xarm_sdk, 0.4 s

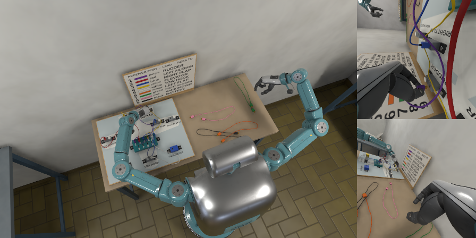R 472 -391 243, -3 31 -95, 75 63 18, 15, tips 15 25 125, 15 68 126, 7 43 74. L 691 277 75, 71 0 -71, -4 100 -4, 0, tips 16 -37 124, 16 -58 126, 7 -45 63. Base. Camera -41 268 1356, 41 -13 -90, -34 -94 -2
right.set_servo_cartesian([471.9, -391.1, 242.8, 169.2, -14.7, 132.9])
right.set_gripper_position(133)
right.move_thumb(15.1, 25.4, 124.6)
right.move_index(15.5, 67.7, 125.6)
right.move_middle(6.7, 43.2, 74.0)
left.set_servo_cartesian([690.9, 276.8, 74.5, -176.4, 45.1, -175.0])
left.set_gripper_position(0)
left.move_thumb(16.1, -37.4, 123.8)
left.move_index(15.8, -57.7, 125.5)
left.move_middle(6.7, -44.8, 63.3)
base.move(0.0, 0.0, 0.0)

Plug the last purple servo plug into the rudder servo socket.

right.set_servo_cartesian([471.9, -391.1, 242.7, 169.2, -14.7, 132.9])
right.set_gripper_position(132)
right.move_thumb(15.5, 24.8, 124.4)
right.move_index(14.8, 67.3, 125.5)
right.move_middle(6.6, 43.2, 74.1)
left.set_servo_cartesian([690.6, 275.8, 69.6, -175.3, 44.4, -175.4])
left.set_gripper_position(5)
left.move_thumb(15.7, -46.8, 120.8)
left.move_index(17.2, -47.9, 122.3)
left.move_middle(6.6, -44.7, 63.8)
